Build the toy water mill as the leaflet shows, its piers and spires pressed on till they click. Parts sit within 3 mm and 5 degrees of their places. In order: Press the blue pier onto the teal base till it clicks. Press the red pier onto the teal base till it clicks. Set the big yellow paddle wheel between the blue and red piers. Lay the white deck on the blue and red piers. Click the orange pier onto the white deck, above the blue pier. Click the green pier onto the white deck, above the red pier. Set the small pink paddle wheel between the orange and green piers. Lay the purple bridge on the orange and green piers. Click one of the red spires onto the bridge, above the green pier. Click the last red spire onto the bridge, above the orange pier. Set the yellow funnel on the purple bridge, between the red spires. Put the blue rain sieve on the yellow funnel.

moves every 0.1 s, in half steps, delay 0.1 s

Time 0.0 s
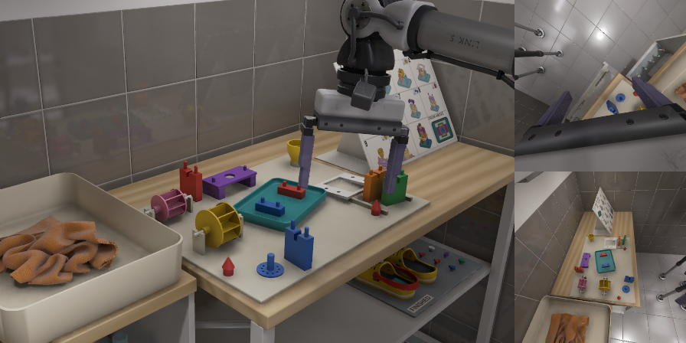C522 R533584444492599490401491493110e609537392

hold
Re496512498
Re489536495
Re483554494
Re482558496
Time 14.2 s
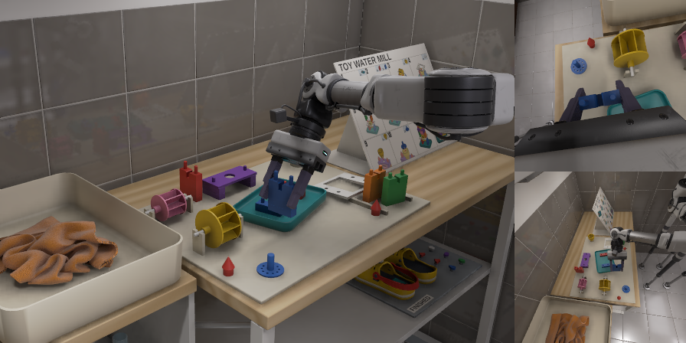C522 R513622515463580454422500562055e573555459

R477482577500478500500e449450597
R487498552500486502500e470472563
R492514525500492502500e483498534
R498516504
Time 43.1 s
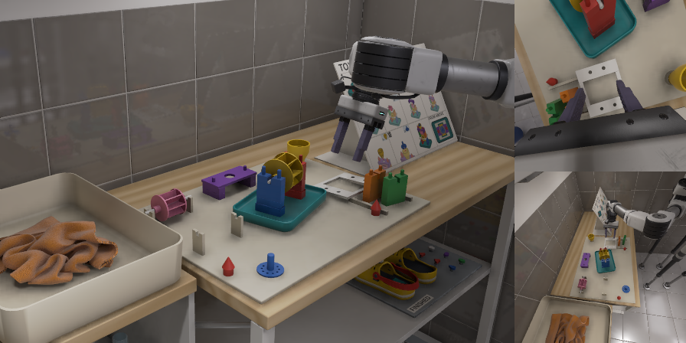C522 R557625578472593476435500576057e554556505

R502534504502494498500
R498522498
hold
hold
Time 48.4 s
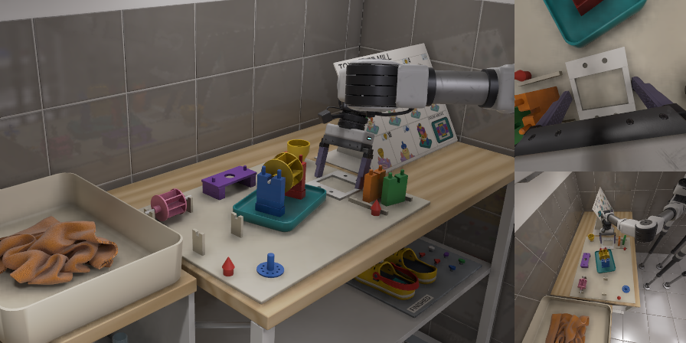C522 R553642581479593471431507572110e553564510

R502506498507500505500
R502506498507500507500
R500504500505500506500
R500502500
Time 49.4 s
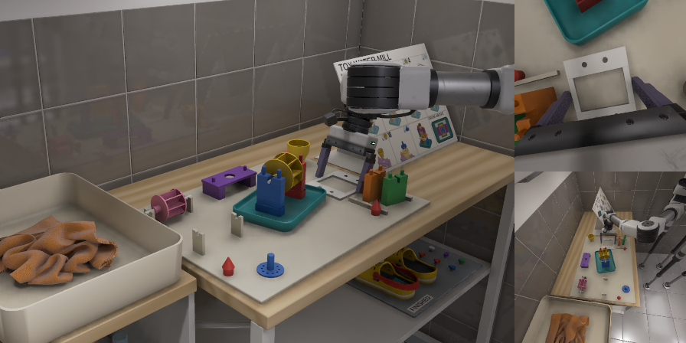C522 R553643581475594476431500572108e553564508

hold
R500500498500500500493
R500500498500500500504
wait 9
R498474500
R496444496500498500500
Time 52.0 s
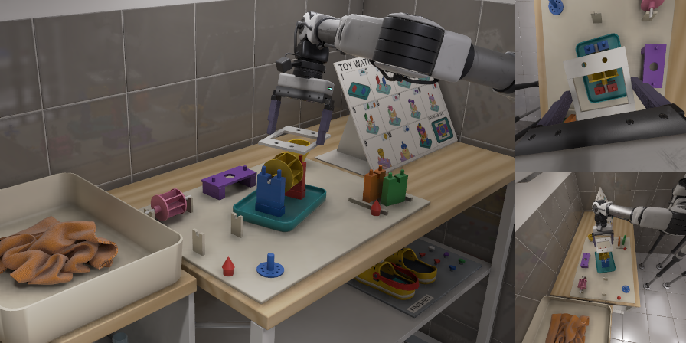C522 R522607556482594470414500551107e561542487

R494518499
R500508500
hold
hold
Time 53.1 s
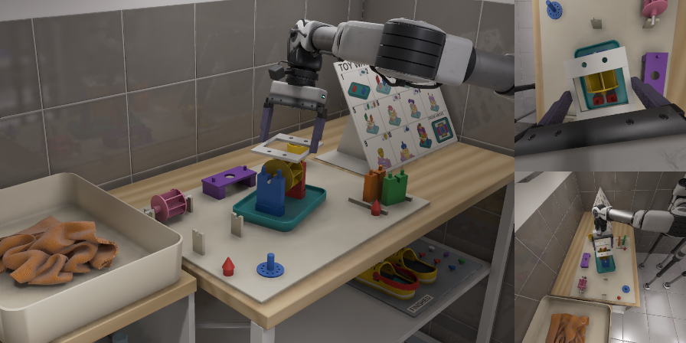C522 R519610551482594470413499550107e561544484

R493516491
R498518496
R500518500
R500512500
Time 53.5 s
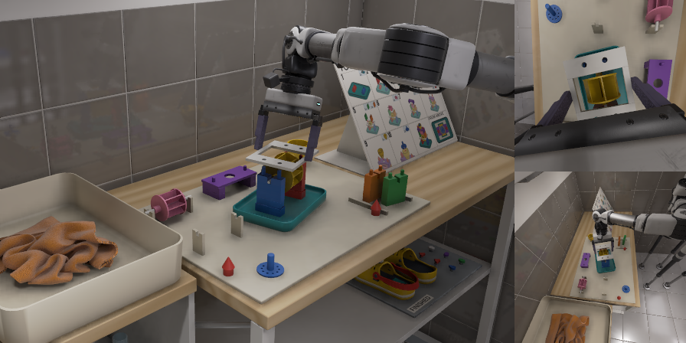C522 R517614549482594470413499550107e561546483

R500510500
R500510500
R500508500
hold
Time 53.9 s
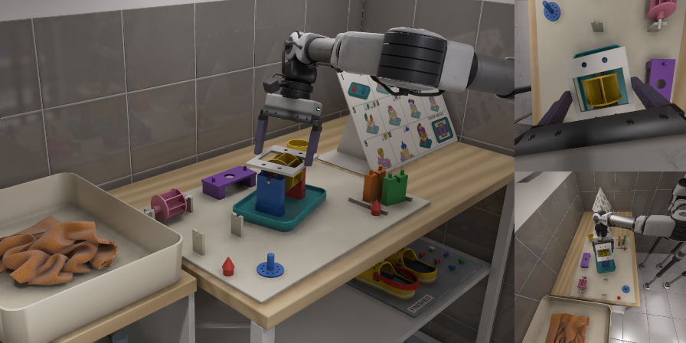C522 R517616549482594470413499550107e561547483

hold
R500506500
R500512500
R500516500
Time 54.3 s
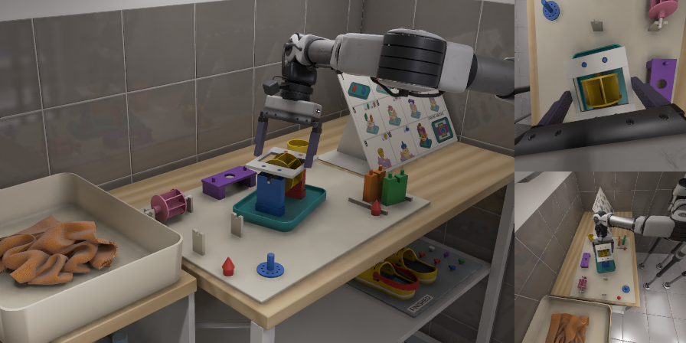C522 R517617549482594470413499550107e561547483

R500514500
R500510500
R500506500
hold
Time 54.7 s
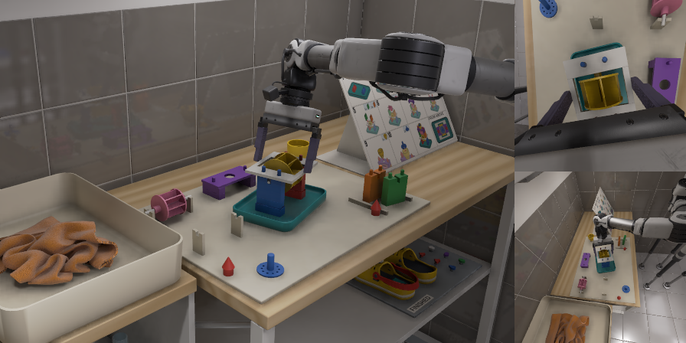C522 R517619549482594470413499550107e561548483

hold
R500502500500500500510
hold
hold
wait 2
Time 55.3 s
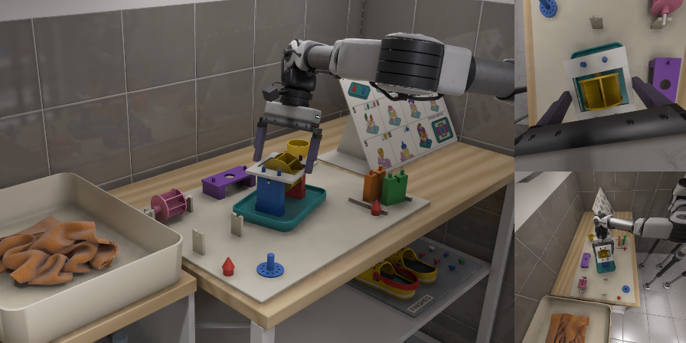C522 R517619549482594470413500550110e561548483

hold
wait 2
R504478502500504500500
R508460503500510500500
R519458508502522498500
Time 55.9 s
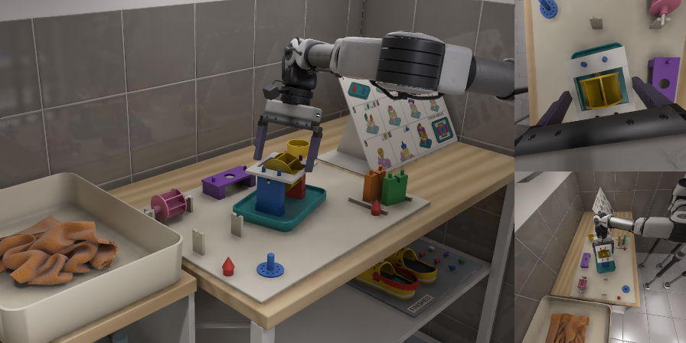C522 R518616549481594471415499552110e561546482

R529474511502534498500
R535484513502540498500
R537490512502540498500
R535494513502540498500
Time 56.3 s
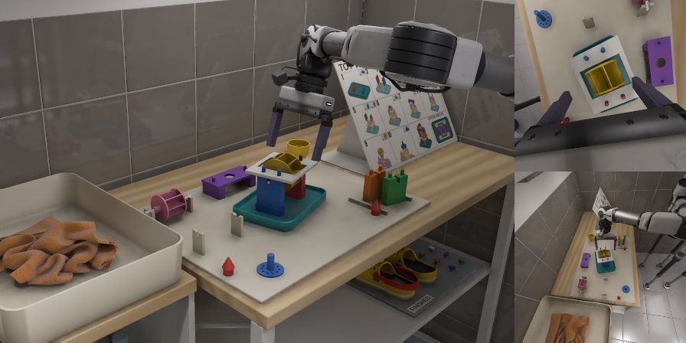C522 R524611551476594477430500572110e564543478

R535498513502540498500
R535498513502540496500
R537498512502542496500
R537498512502542496500e510510477
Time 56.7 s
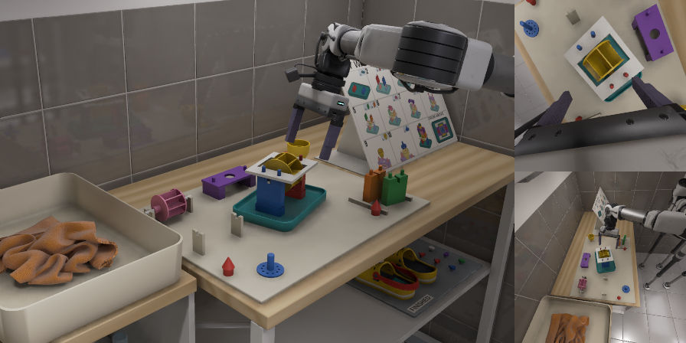C522 R531611554473595484450500587110e566543475

R540498514502540498500
R540498514502540498500
R541502512502540496500
R545504512502540496500
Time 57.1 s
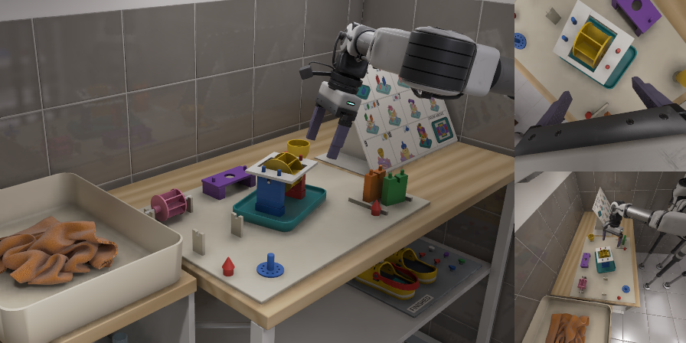C522 R540610556471596494480500598110e568544470

R549506511500540496500
R552508513500540496500
R552510513500540496500
R548508513500540496500
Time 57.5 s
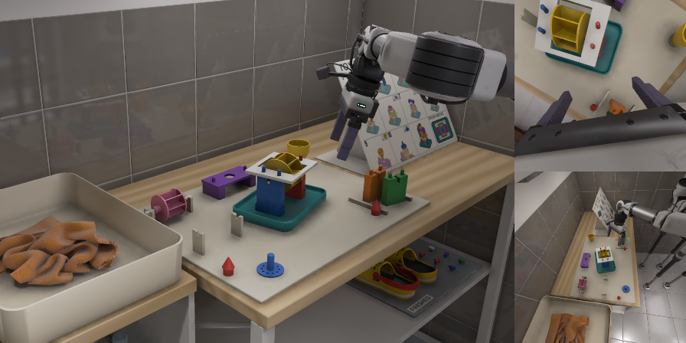C522 R550612558473596502508500600110e569546467

R546506514500540496500
R544504514500540496500
R542502514500542496500
R542502514500542496500
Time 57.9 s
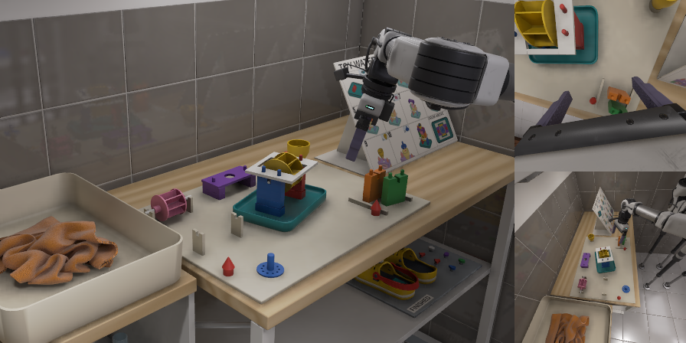C522 R559613561477597509536500593110e570547465

R541504512500540496500
R539506512500540498500
R540510514500540498500
R535518513498536498500
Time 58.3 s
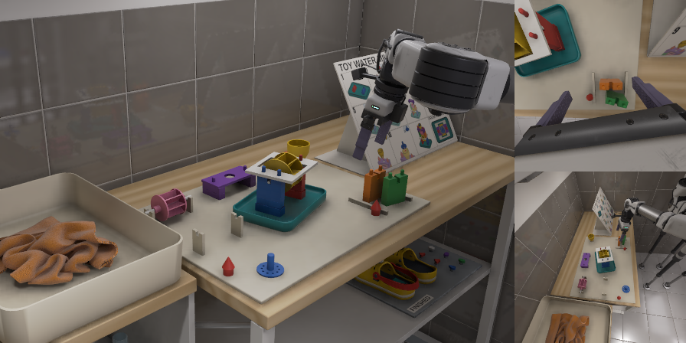C522 R567614563481597514561500579110e570549465

R529526511498530498500
R515532507500518498500
R505532506
R500522502
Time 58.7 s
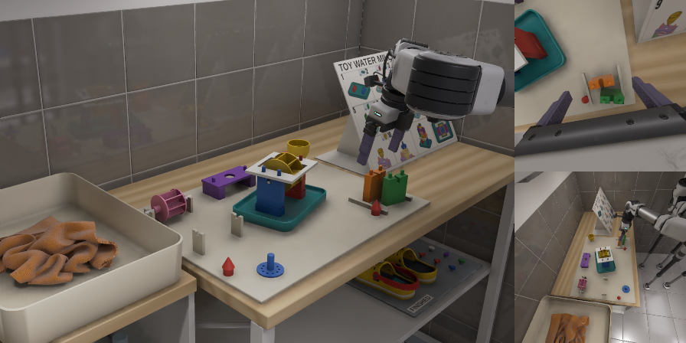C522 R571620565485598516571500570110e569553466

hold
hold
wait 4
R498522500500500500493
R496542500
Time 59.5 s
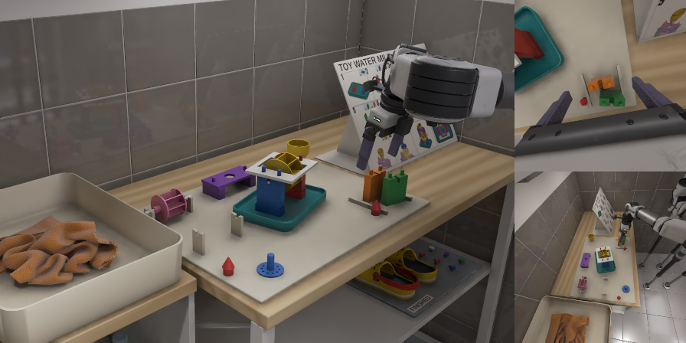C522 R571621565485598516571500570110e569553466

R494558503
R494558503500500500493
R496554502
R498544504500500500493
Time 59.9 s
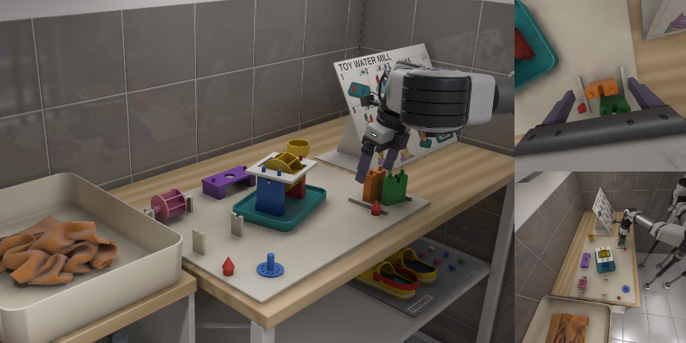C522 R570632565485598516571500570097e567560467

R498532502
R498520500500500500493
hold
R500502500500500500496
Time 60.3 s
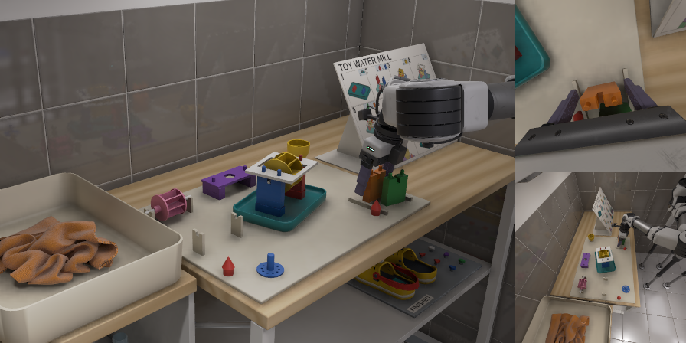C522 R570638566485598516571500570083e566562468

hold
hold
R500500500500500500460
R500500500500500500460
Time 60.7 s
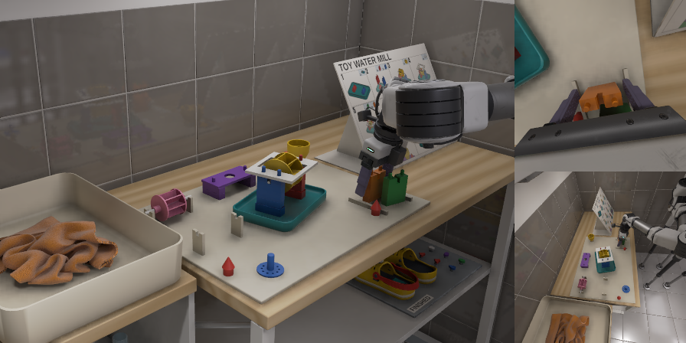C522 R570638566485598516571500570072e566562468

R500500500500500500460
R500500500500500500490
R500500500500500500490
R500500500500500500490
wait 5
R496474498500496500500
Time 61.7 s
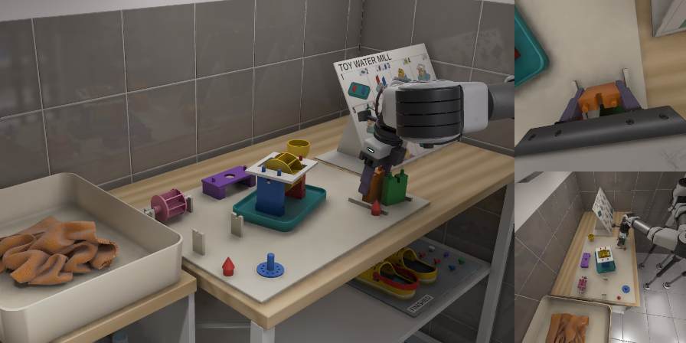C522 R570638566485598516571500570055e566562468

R491452495500490500500
R479442490500478500500
R468450483500468500500
R462456482500462500500
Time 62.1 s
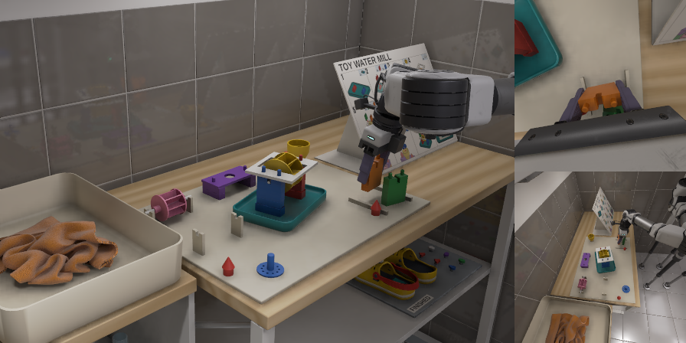C522 R566628564483598514561499579055e568557466

R462460480500460500500
R462464480500460500500
R460466480500458500500
R462468480498460500500
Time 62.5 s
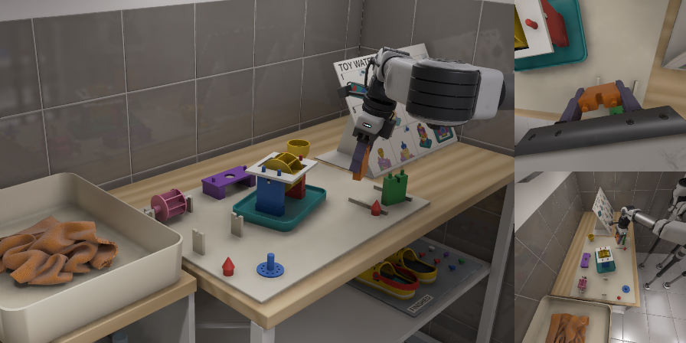C522 R559622561480598510540499591055e569554465

R462468480498460500500
R462468478500460500500
R460468478500460500500
R457468476500460500500
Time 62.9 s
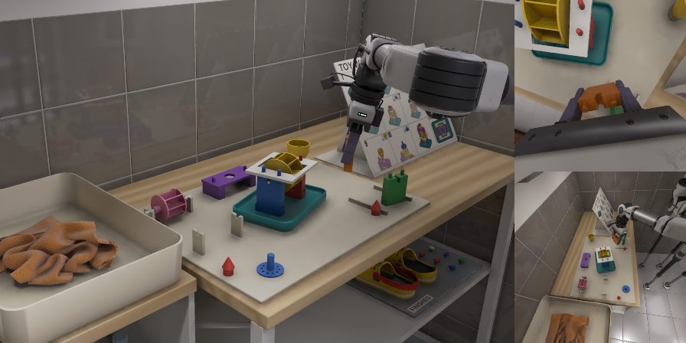C522 R550614556479598503510499600055e570549464

R458468478498460500500e502486500
R455470474500460500500
R453472474500460502500
R451476473500460502500
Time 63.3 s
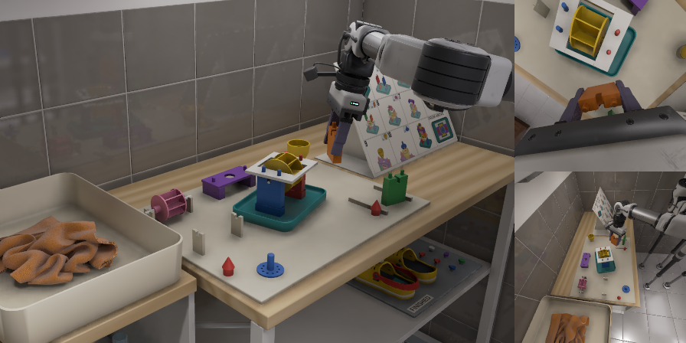C522 R541608551479598497482500598055e571546464

R453478476498460500500
R456482478498460500500
R460484482500460500500
R462486482500460500500
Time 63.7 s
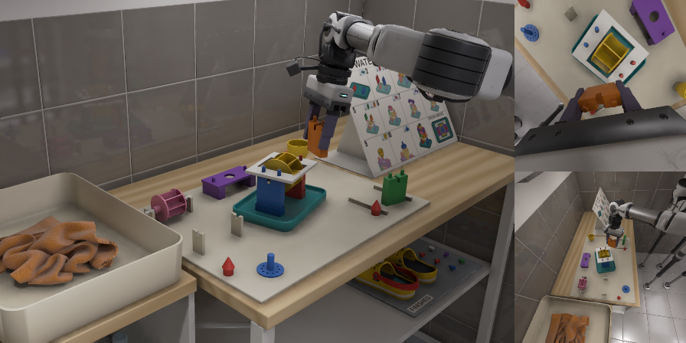C522 R532605547481598490455500589055e571543466

R464488483500460500500
R466490485500460500500
R469492487500460502500
R469492487500462502500
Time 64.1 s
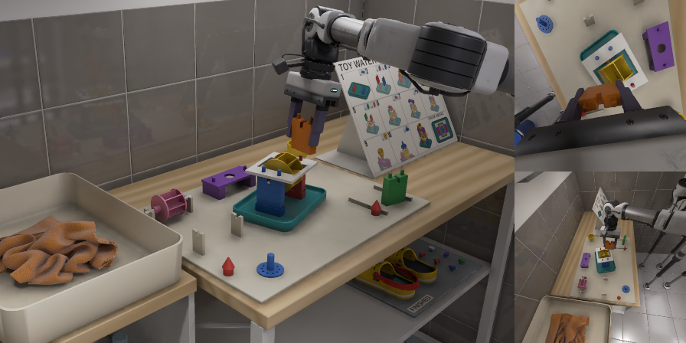C522 R526603545484598486435500576055e570542468

R469492489500462500500
R471496489500464500500
R475502490500468500500
R483510494500480500500
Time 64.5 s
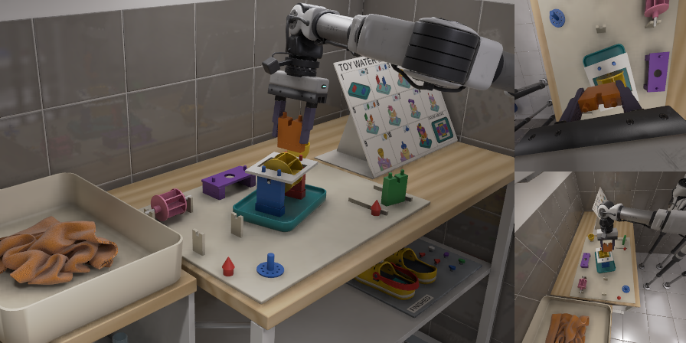C522 R519602542488598482416500555055e568541472

R492516497500490500500
R498514498
hold
R500502500
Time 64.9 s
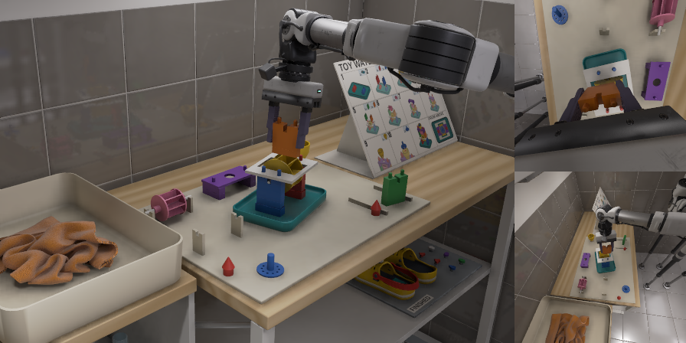C522 R518604542489598482414500551055e567542472

hold
hold
hold
hold
R479508486
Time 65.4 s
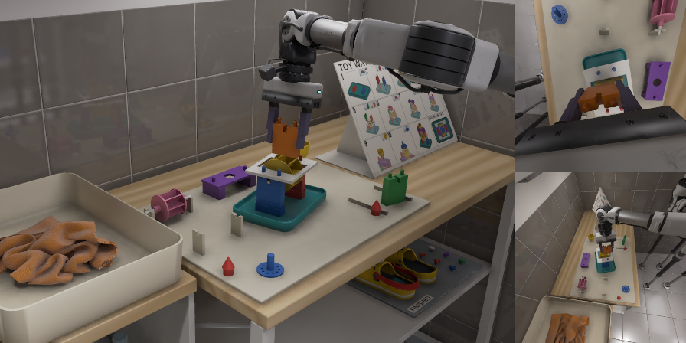C522 R518604542489598482414500551055e567542472

R457518474500498500500
R457526474
R474526484
R489520493
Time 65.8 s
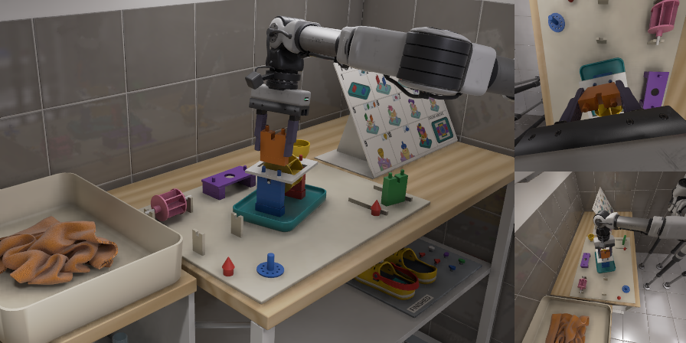C522 R511609538489598482413500550055e567545472

R496512498
R500510500
R500512500
hold
